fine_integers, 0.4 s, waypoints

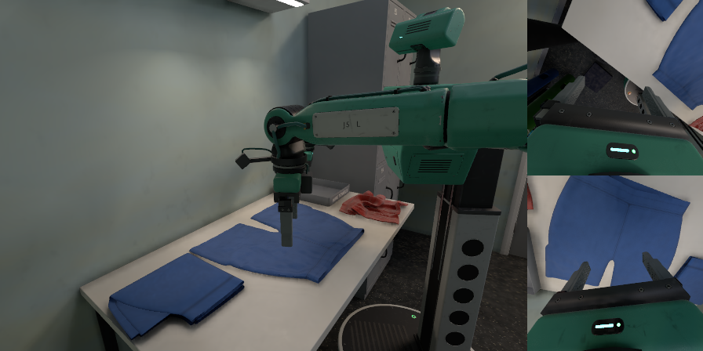R 434 21 242, 0 0 -100, 3 100 0, 99. L 443 502 303, 0 0 -100, 0 -100 0, 110. Base. Camera 387 1029 572, 19 -94 -29, -98 -19 -4
43426,2051,24208,-547,-31393,49,9900,44333,50162,30274,31389,26,-29,11000,0,0,0

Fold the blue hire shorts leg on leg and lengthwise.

46459,-6111,22721,-1919,-31403,30,8700,44346,50126,30285,31386,26,-28,11000,0,-1,0
